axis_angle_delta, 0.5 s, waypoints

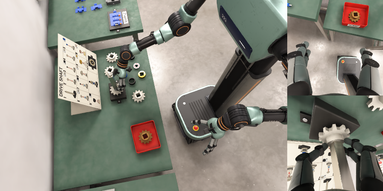R 643 -187 73, 52 34 -78, -39 91 14, 35, tips 0 -27 145, 12 30 147, -12 20 145. L 331 280 203, 50 0 -87, 0 -100 0, 126, tips 0 75 145, 12 -74 147, -12 -74 147. Base. Camera 578 391 1155, -7 -39 -92, -94 32 -7

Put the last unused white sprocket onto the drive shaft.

right position: 0.1 0.0 -1.1; rotation: -0.75 -0.38 -0.53 0.1; gripper: 2.0; thumb: 0.0 0.3 -0.1; index: 0.0 -0.6 -0.1; middle: 0.0 0.0 0.0
left position: 0.0 0.0 0.0
base: 0.0 0.0 0.0
